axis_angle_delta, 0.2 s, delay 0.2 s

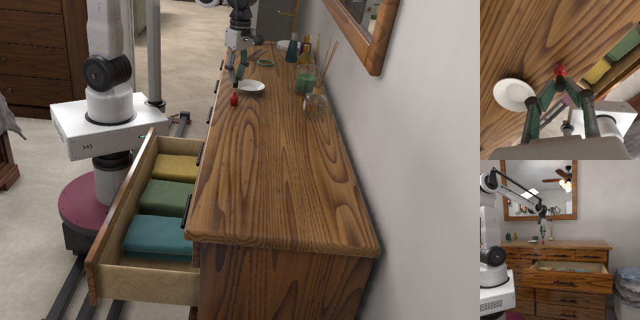R 452 285 369, 0 0 -100, 25 -97 0, 16. Camera 1530 -411 841, -71 49 -52, 52 85 8

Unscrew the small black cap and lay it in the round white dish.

position: -3.7 5.0 -0.2; gripper: 0.0
